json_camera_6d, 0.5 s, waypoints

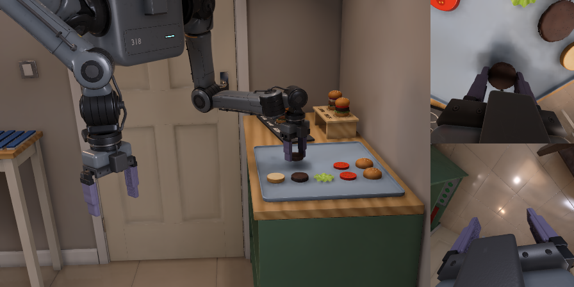R -220 123 957, 6 94 33, -64 28 -71, 94. L 280 41 1544, 6 94 32, -85 22 -48, 52. Base. Camera 1460, -6 -94 -33
{"right": {"position": [-0.220, 0.123, 0.957], "rotation": [0.764, 0.168, -0.622, -0.642, 0.284, -0.712], "gripper": 0.094}, "left": {"position": [0.280, 0.041, 1.544], "rotation": [0.523, 0.245, -0.817, -0.850, 0.219, -0.478], "gripper": 0.052}, "base": [0.000, 0.000, 0.000]}

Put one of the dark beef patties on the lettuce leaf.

{"right": {"position": [-0.219, 0.123, 0.957], "rotation": [0.764, 0.168, -0.622, -0.642, 0.284, -0.712], "gripper": 0.094}, "left": {"position": [0.301, -0.031, 1.714], "rotation": [0.590, 0.233, -0.773, -0.806, 0.238, -0.542], "gripper": 0.051}, "base": [0.000, 0.000, 0.000]}
